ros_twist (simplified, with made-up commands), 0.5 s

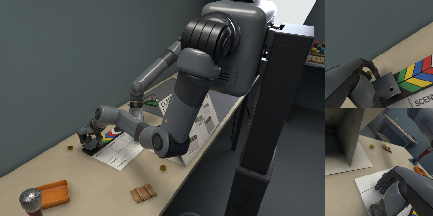R 427 -15 20, -1 0 -100, -50 87 0, 34, tips 17 21 124, 26 72 125, 6 72 124, -13 40 66. L 553 173 35, 0 -3 -100, -99 -12 0, 29, tips 17 -15 110, 27 -77 110, 6 -44 68, -13 -41 60. Base. Camera -115 779 711, 41 -77 -49, -87 -49 4

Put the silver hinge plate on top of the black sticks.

right_twist: {linear: {x: 0.000, y: 0.000, z: 0.000}, angular: {x: 0.00, y: 0.00, z: 0.00}}
right_gripper: {position: 0.034}
right_thumb: {thumb_x: 0.000, thumb_y: 0.000, thumb_z: 0.000}
right_index: {index_x: 0.000, index_y: 0.002, index_z: 0.002}
right_middle: {middle_x: 0.000, middle_y: 0.000, middle_z: 0.000}
right_ring: {ring_x: 0.000, ring_y: 0.000, ring_z: 0.000}
left_twist: {linear: {x: -0.003, y: -0.003, z: -0.005}, angular: {x: -0.10, y: 0.00, z: -0.01}}
left_gripper: {position: 0.025}
left_thumb: {thumb_x: 0.000, thumb_y: 0.000, thumb_z: 0.000}
left_index: {index_x: 0.000, index_y: 0.000, index_z: 0.000}
left_middle: {middle_x: 0.000, middle_y: 0.000, middle_z: 0.000}
left_ring: {ring_x: 0.000, ring_y: 0.000, ring_z: 0.000}
cmd_vel: {linear: {x: 0.000, y: 0.000}, angular: {z: 0.000}}
